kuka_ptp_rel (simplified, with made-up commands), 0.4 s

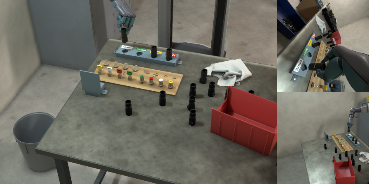R joints 28 79 53 44 -71 -122, 603 -157 120, 39 -10 -91, 27 96 1, 4, tips 17 29 122, 15 64 122, 7 33 70, -8 28 64, -17 31 56. Torso joints 676. Base. Camera 2140 437 1192, -71 -25 -66, -31 95 -3

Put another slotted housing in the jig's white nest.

PTP_REL {A1 0.16, A2 -1.26, A3 -2.1, A4 0.53, A5 1.01, A6 -2.01}
GRIP(0.0)
